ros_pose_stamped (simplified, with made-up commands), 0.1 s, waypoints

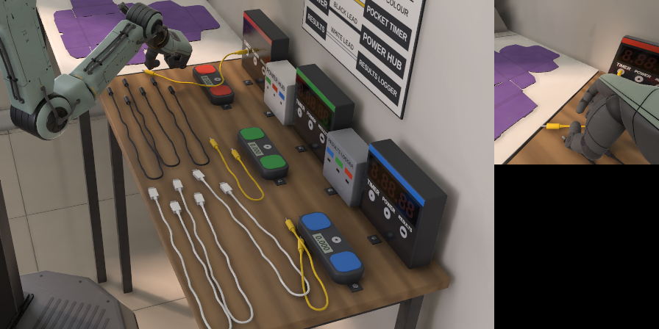R 222 517 825, -34 27 -90, 64 76 -1, 9, tips 22 36 129, 23 76 131, 8 53 89, -13 48 80. Base. Camera 747 -1124 1702, -14 81 -57, 98 19 4
pose: {position: {x: 0.2222, y: 0.5166, z: 0.8253}, orientation: {x: -0.336, y: -0.915, z: -0.070, w: 0.214}}
gripper: {position: 0.0089}
thumb: {thumb_x: 0.0222, thumb_y: 0.0364, thumb_z: 0.1286}
index: {index_x: 0.0234, index_y: 0.0762, index_z: 0.1307}
middle: {middle_x: 0.0078, middle_y: 0.0526, middle_z: 0.0892}
ring: {ring_x: -0.0133, ring_y: 0.0484, ring_z: 0.0799}
base: {forward: 0.0000, left: 0.0000, turn_left: 0.000}

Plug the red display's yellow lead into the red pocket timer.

pose: {position: {x: 0.1928, y: 0.5116, z: 0.8135}, orientation: {x: -0.178, y: -0.952, z: -0.047, w: 0.245}}
gripper: {position: 0.0092}
thumb: {thumb_x: 0.0224, thumb_y: 0.0362, thumb_z: 0.1283}
index: {index_x: 0.0233, index_y: 0.0763, index_z: 0.1308}
middle: {middle_x: 0.0074, middle_y: 0.0526, middle_z: 0.0887}
ring: {ring_x: -0.0131, ring_y: 0.0486, ring_z: 0.0787}
base: {forward: -0.0002, left: 0.0000, turn_left: 0.000}
